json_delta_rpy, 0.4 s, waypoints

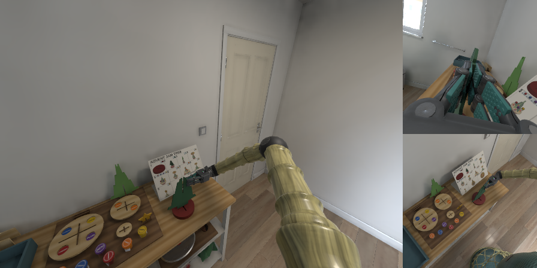R 753 -283 209, -14 99 9, 99 14 -1, 5. Camera 131 -44 828, 81 -43 -40, -47 -88 0

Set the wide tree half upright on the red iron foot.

{"arm": {"position": {"x": -5.1, "y": -1.2, "z": -2.0}, "rotation": {"roll": 0.1, "pitch": -0.6, "yaw": 0.1}, "grip": 0.00}}
